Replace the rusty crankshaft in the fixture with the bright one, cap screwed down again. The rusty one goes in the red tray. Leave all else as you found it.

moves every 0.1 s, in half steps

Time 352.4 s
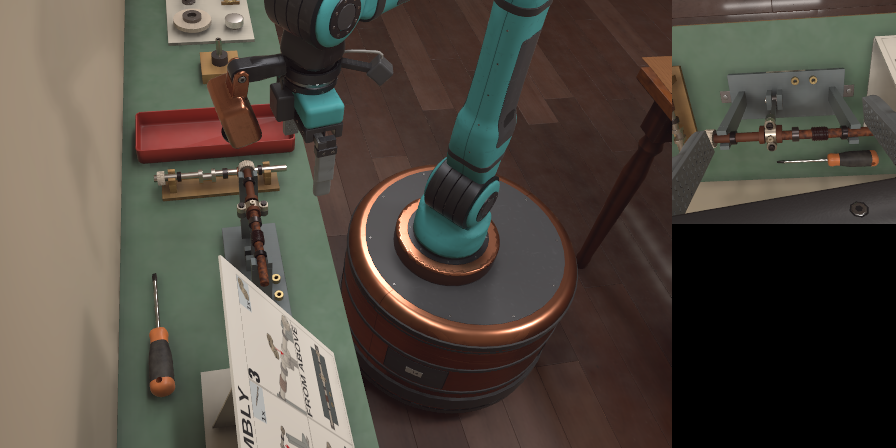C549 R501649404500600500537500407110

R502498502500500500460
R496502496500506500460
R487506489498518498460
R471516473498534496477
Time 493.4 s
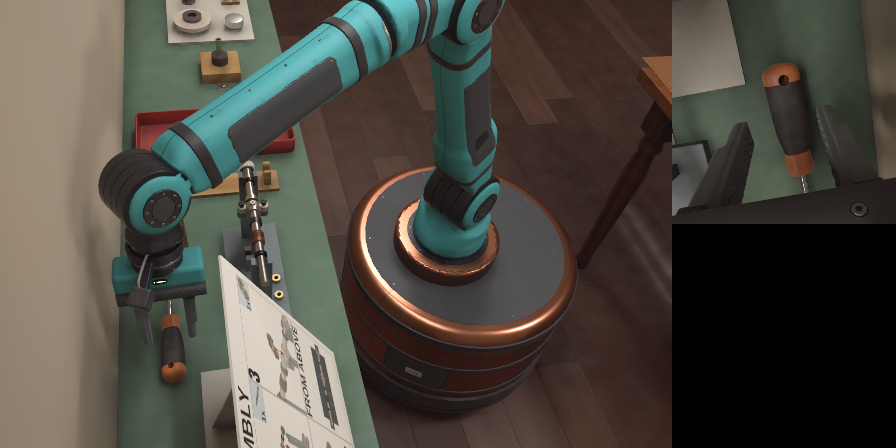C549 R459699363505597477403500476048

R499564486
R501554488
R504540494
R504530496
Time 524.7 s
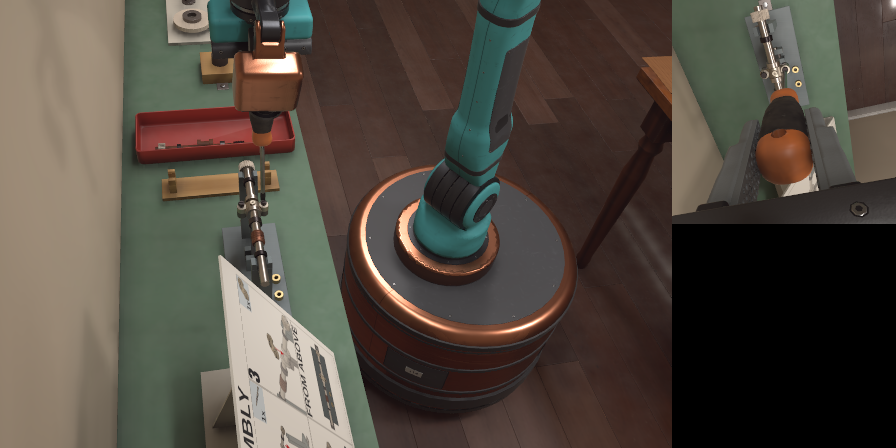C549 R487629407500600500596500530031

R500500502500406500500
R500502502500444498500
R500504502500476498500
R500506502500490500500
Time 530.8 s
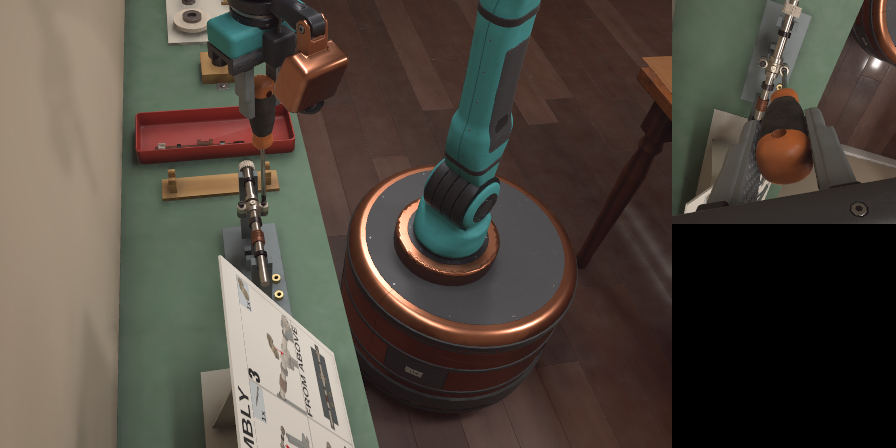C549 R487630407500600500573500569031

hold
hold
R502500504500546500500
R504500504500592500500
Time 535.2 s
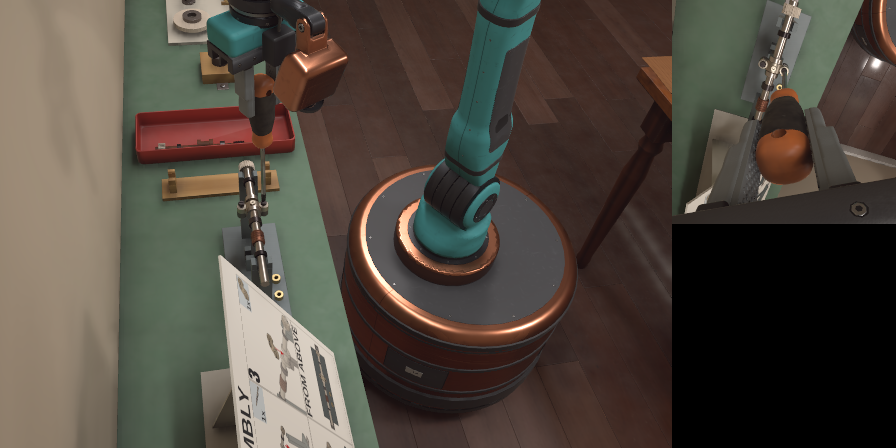C549 R487630407500600500573500569031

R500498502
R502492502
hold
hold
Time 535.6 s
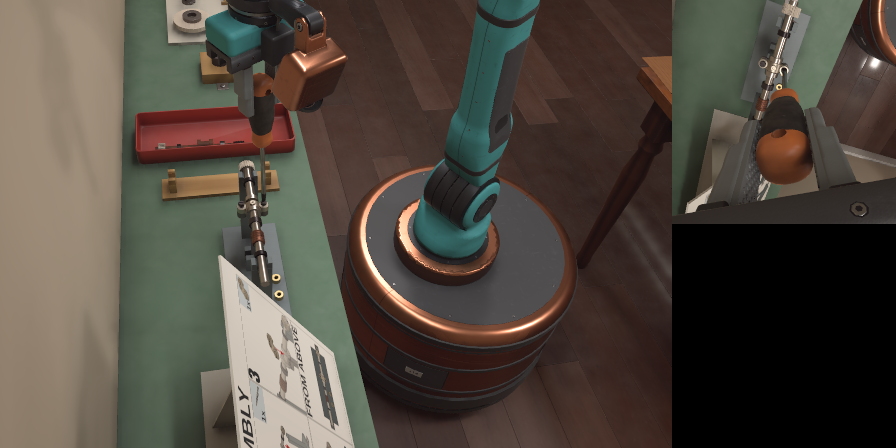C549 R486630407501600500573499568031

R502496502
R502500502
R500504502
R502506502
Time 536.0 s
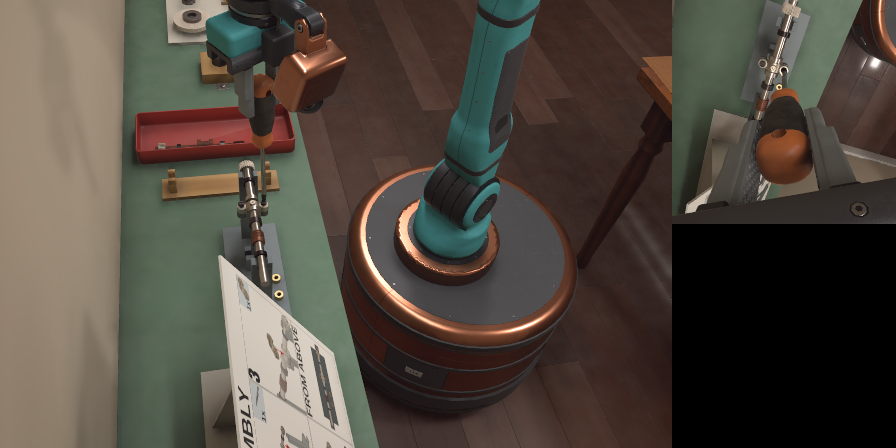C549 R487630407501600500573499568031

R502504502
R502502502
hold
hold
R502500504500544500500
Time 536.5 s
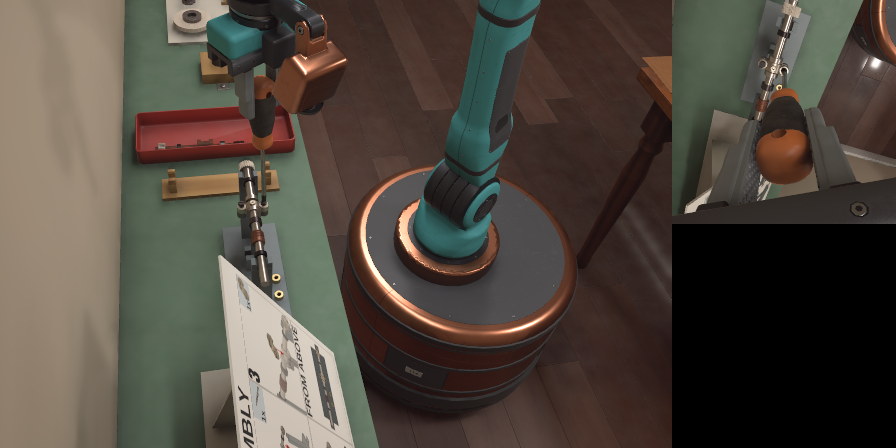C549 R487631407500600500573499568031

R504500504500590500500
R504500504500628500500
R504500504500636500500
R504500502500638502500
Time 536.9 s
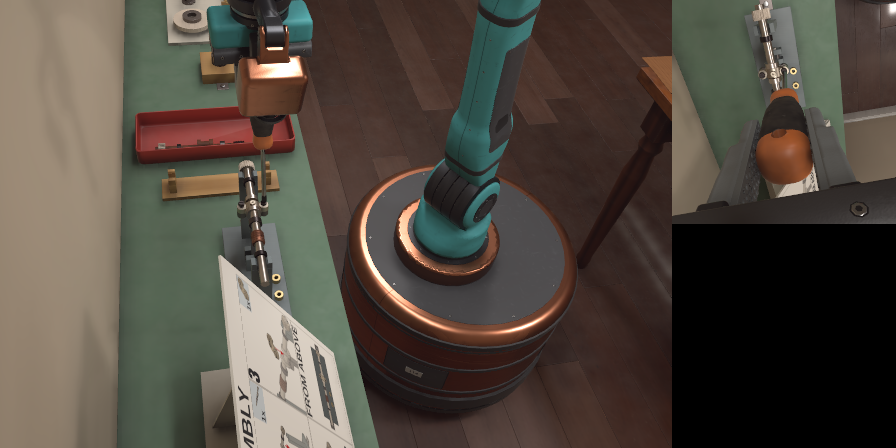C549 R487631407501600500597499525031

R506500502500638502500
R506500500500638502500
R504500500500638502500
R504500498500638502500
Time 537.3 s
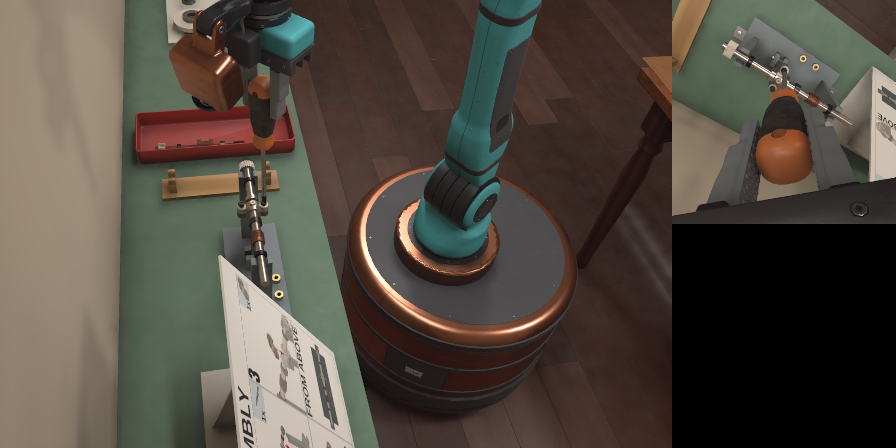C549 R488631407501600500578499438031

R502500498502638502500
R502500498502638502500
R500500498502638500500
R500500498500638502500
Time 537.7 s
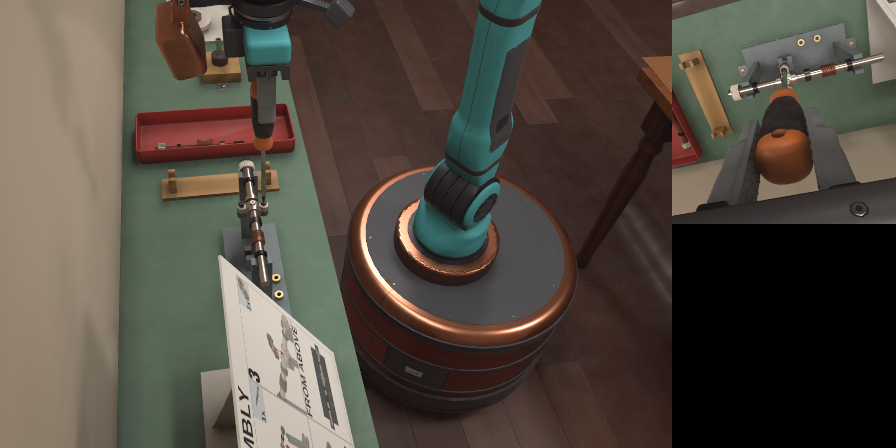C549 R488631406501600500508500400031

R500500498502638502500
R500500498502636502500
R498500500502614500500
R498500502500580500500
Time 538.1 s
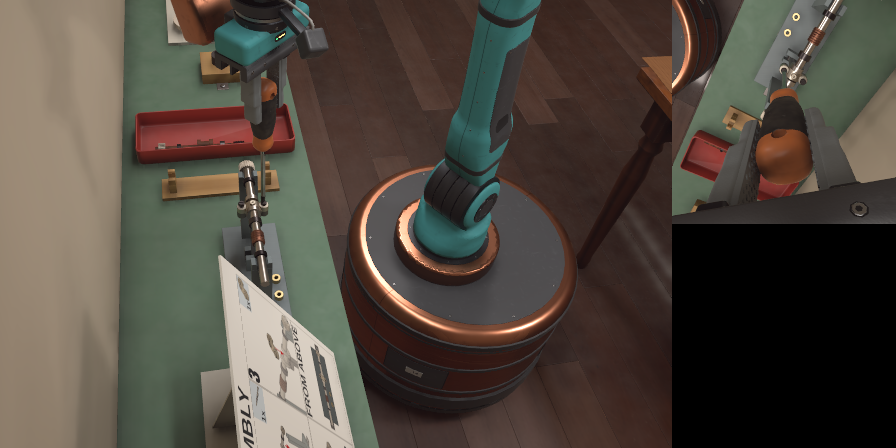C549 R488631405500600500435500424031

R500496502500542500500
R500492502
R502488504500476500500
R502490504500428500500
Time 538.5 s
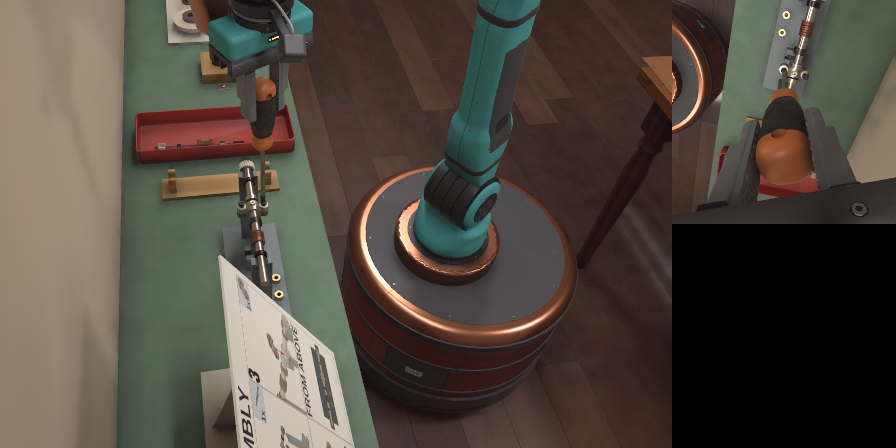C549 R488630405501600500424500435031

R504492506500388500500
R504496506500368500500
R504496508498364500500
R502496508498364500500
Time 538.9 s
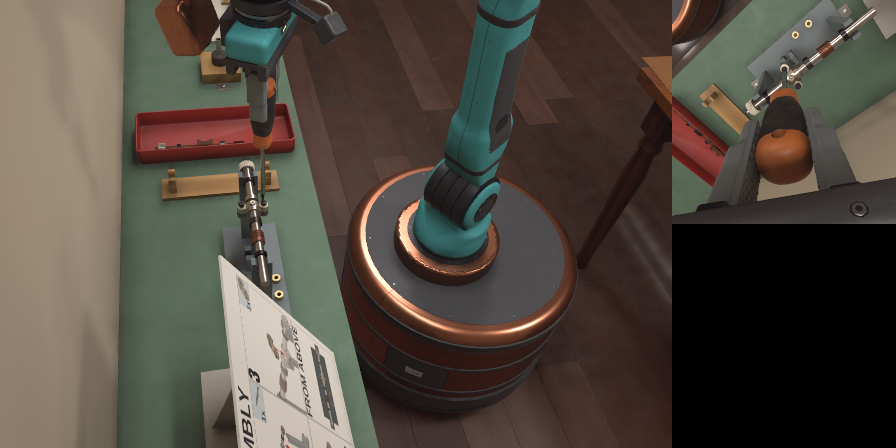C549 R488630406501600501484501401031

R502496508498364500500
R500496506498362500500
R500498506498362500500
R498496506498362500500
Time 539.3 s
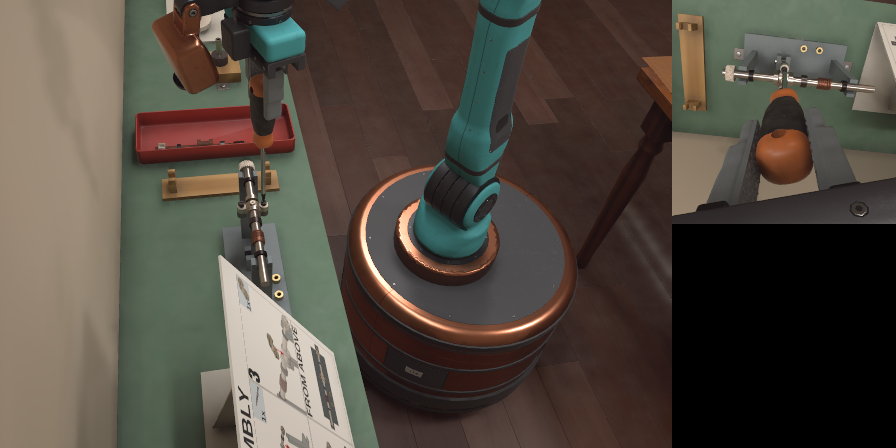C549 R488629406500600500561500421031

R498498506498362500500
R498496504500362500500
R498498504500362500500
R496496502500364500500
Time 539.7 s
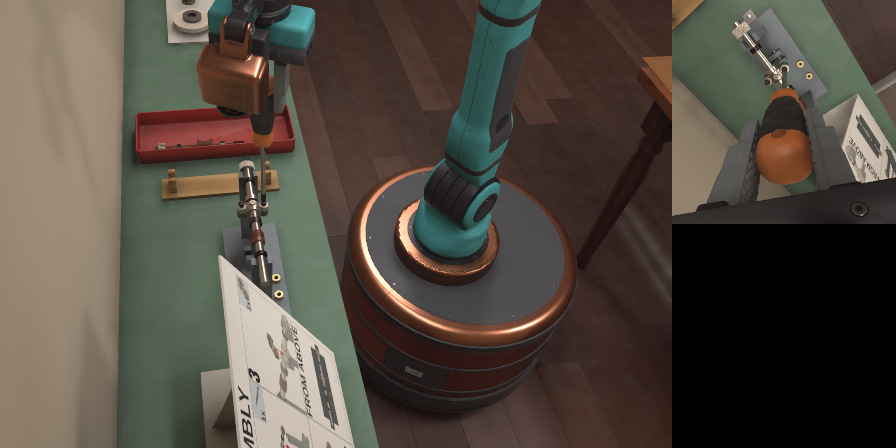C549 R487629407500600500598500480031

R496498502500364500500
R496498502500374500500
R498500502500406500500
R500500502500442498500
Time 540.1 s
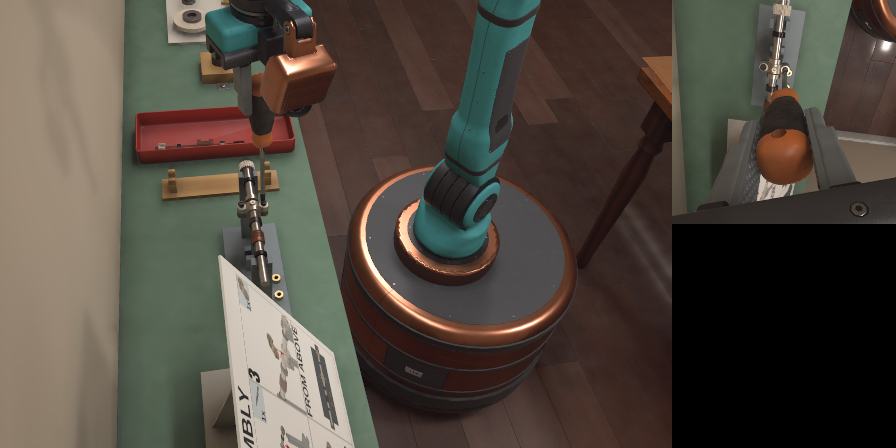C549 R487630407500600500580500560031

R502504502
R502506502500490500500
hold
hold
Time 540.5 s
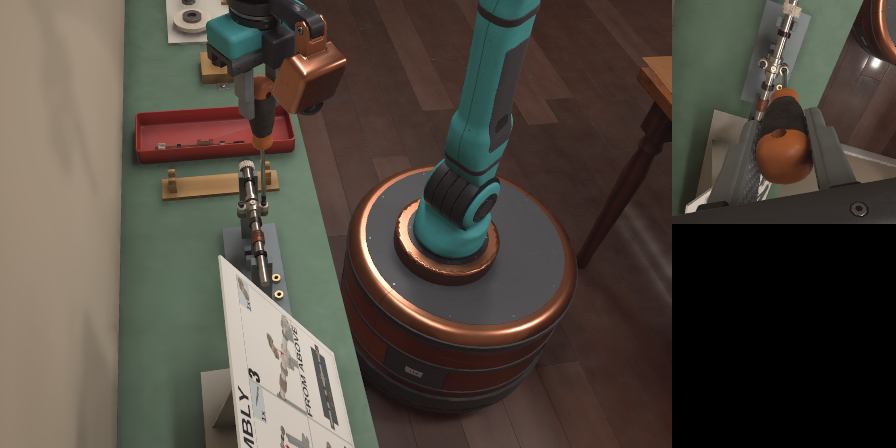C549 R487631407500600500573500569031

R500500502
hold
hold
R502500504500546500500
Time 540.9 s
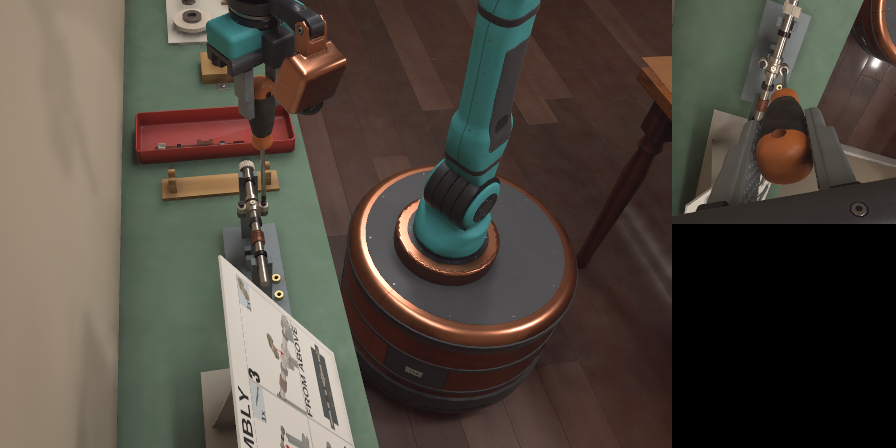C549 R487631407500600500573500569031

R504500504500590500500
R506500504500628500500
R506500504500636502500
R506500502500640502500
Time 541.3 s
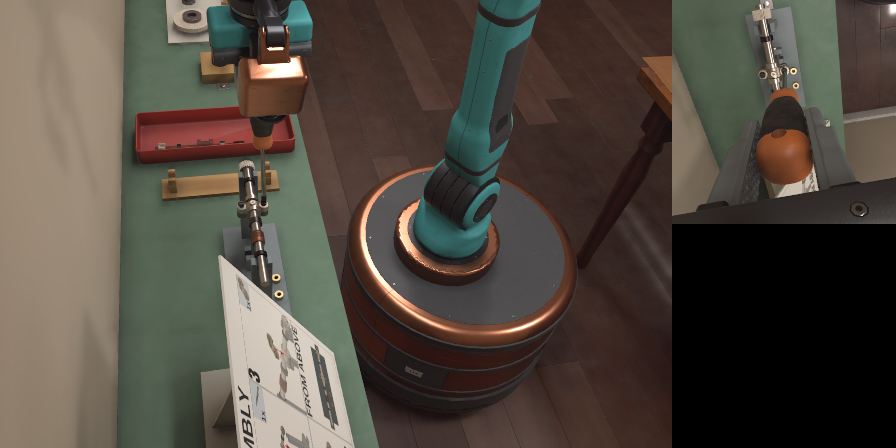C549 R487631407501600500599499515031

R506500502500640500500
R504500500500640500500
R504500500500638500500
R504500498502638502500
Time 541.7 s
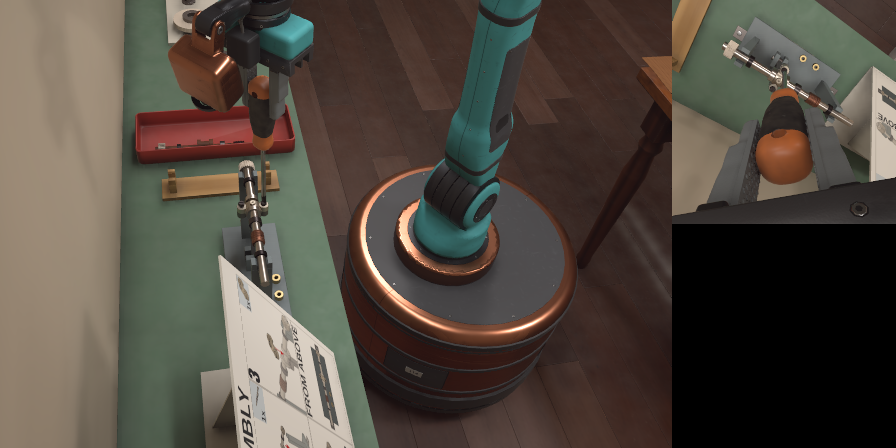C549 R488631407501600500578499438031

R504500498502638502500
R504500498502638502500
R502500498500638502500
R500500498500638502500
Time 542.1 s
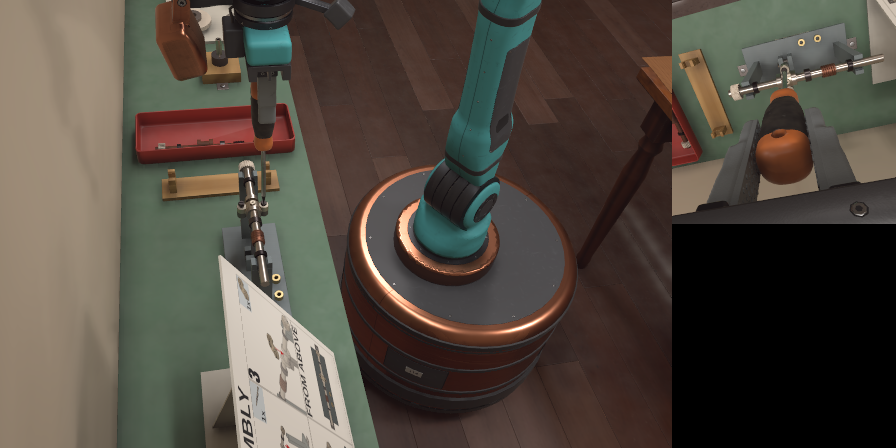C549 R488631406500600500509500400031

R498500498500640500500
R498500498502638500500
R498500500502616500500
R500500500502580502500
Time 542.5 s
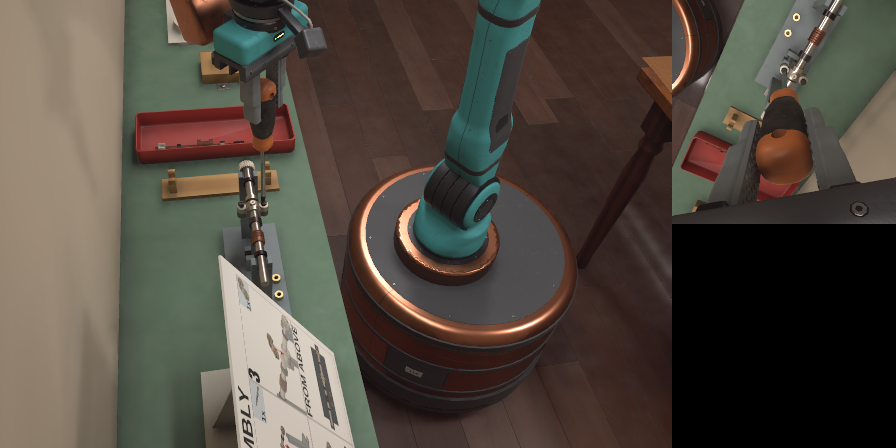C549 R488631405501600500435500424031

R500496502500542500500
R500492502
R502488504500476500500
R504488506500428500500
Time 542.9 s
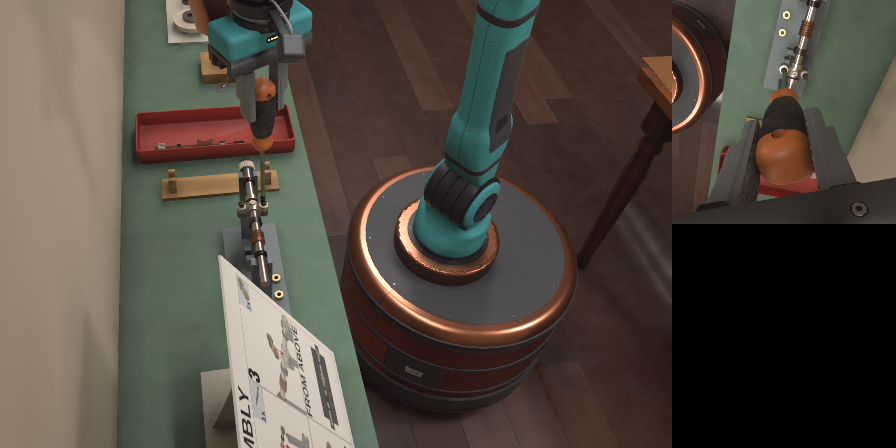C549 R487630405501600500424501435031

R506492506500388502500
R504496506498368500500
R502498506498364500500
R502496508498362500500
